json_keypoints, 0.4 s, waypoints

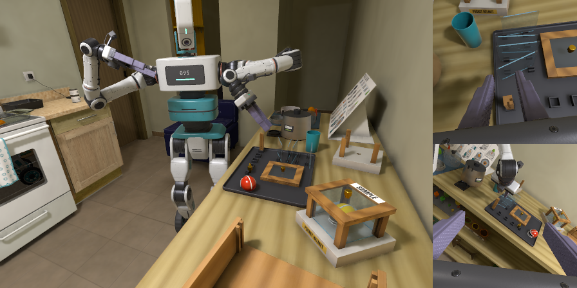R 372 -87 371, 0 92 -40, 94 14 32, 128. L 376 406 128, 15 63 -77, 97 -23 0, 34. Base. Camera 1303 362 446, -90 -17 -39, -16 98 -6
{"right": {"points": [372.2, -196.9, 418.8, 303.2, -96.9, 347.4, 441.7, -76.5, 395.4]}, "left": {"points": [358.1, 331.4, 219.7, 402.4, 400.2, 127.8, 349.4, 412.7, 127.8]}, "base": [0.0, 0.0, 0.000]}

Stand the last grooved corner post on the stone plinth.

{"right": {"points": [371.9, -197.0, 418.6, 303.0, -96.9, 347.2, 441.4, -76.6, 395.3]}, "left": {"points": [354.9, 314.4, 214.0, 398.2, 384.1, 122.3, 345.0, 395.9, 122.3]}}
